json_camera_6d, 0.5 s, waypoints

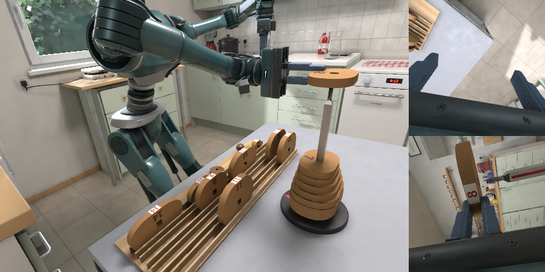R 239 -130 477, 77 21 -60, 8 91 41, 15. L 245 -350 941, 8 91 41, 28 -42 86, 110. Base. Camera 433, -8 -91 -41
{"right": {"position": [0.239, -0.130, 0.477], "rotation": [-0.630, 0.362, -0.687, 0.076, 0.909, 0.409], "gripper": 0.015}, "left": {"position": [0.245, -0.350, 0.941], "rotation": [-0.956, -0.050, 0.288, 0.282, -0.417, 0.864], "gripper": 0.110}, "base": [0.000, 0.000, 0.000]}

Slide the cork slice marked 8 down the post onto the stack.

{"right": {"position": [0.247, -0.038, 0.522], "rotation": [-0.630, 0.362, -0.687, 0.074, 0.909, 0.410], "gripper": 0.000}, "left": {"position": [0.245, -0.350, 0.941], "rotation": [-0.957, -0.050, 0.287, 0.281, -0.417, 0.864], "gripper": 0.110}, "base": [0.000, 0.000, 0.000]}
